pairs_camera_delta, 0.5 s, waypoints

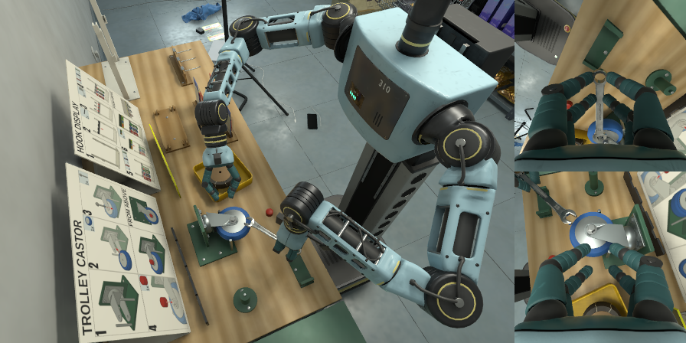R -95 59 880, 11 96 24, -98 14 -10, 24, tips 18 -20 131, 19 20 131, -19 20 131, -19 -19 131. L 86 192 808, -1 58 82, -56 67 -49, 13, tips 19 14 131, 19 -15 131, -19 -12 131, -19 11 130. Base. Camera 1672, 1 -59 -81

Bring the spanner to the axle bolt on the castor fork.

R: position x=+0 y=+0 z=+0 grip=-1 index index_x=+0 index_y=+0 index_z=+0 middle middle_x=+0 middle_y=-1 middle_z=+0 ring ring_x=+0 ring_y=+0 ring_z=+0 | L: position x=-22 y=-4 z=+9 rotation rx=+0.2 ry=-0.8 rz=-0.5 grip=-13 thumb thumb_x=+0 thumb_y=-10 thumb_z=-4 index index_x=+0 index_y=+17 index_z=-7 middle middle_x=+0 middle_y=+16 middle_z=-7 ring ring_x=+0 ring_y=-15 ring_z=-7 | base forward=+0 left=+0 turn_left=+0.0
